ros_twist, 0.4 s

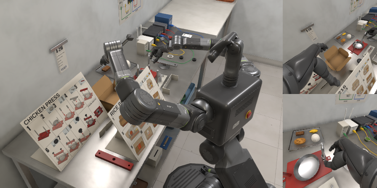R 670 -147 109, 17 51 -84, 94 -35 -2, 25, tips 15 19 124, 15 75 126, 6 44 74, -10 41 66, -22 39 59. L 462 291 345, -1 -37 -93, -100 0 0, 96, tips 15 24 117, 21 -117 117, 4 -118 118, -12 -118 115, -28 -115 95. Base. Camera -385 873 1031, 58 -50 -64, -66 -75 0

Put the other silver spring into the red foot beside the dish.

right_twist: {linear: {x: -0.193, y: 0.035, z: 0.012}, angular: {x: 0.00, y: -0.02, z: 0.69}}
right_gripper: {position: 0.026}
right_thumb: {thumb_x: 0.000, thumb_y: 0.000, thumb_z: 0.000}
right_index: {index_x: 0.000, index_y: 0.000, index_z: 0.000}
right_middle: {middle_x: 0.000, middle_y: 0.000, middle_z: 0.000}
right_ring: {ring_x: 0.000, ring_y: 0.000, ring_z: 0.000}
right_little: {little_x: 0.000, little_y: 0.000, little_z: 0.003}
left_twist: {linear: {x: 0.000, y: -0.001, z: 0.000}, angular: {x: 0.00, y: 0.00, z: 0.00}}
left_gripper: {position: 0.096}
left_thumb: {thumb_x: 0.000, thumb_y: 0.000, thumb_z: 0.000}
left_index: {index_x: 0.000, index_y: 0.000, index_z: 0.000}
left_middle: {middle_x: 0.000, middle_y: 0.000, middle_z: 0.000}
left_ring: {ring_x: 0.000, ring_y: 0.000, ring_z: 0.000}
left_little: {little_x: 0.000, little_y: 0.000, little_z: 0.000}
cmd_vel: {linear: {x: 0.000, y: 0.000}, angular: {z: 0.000}}
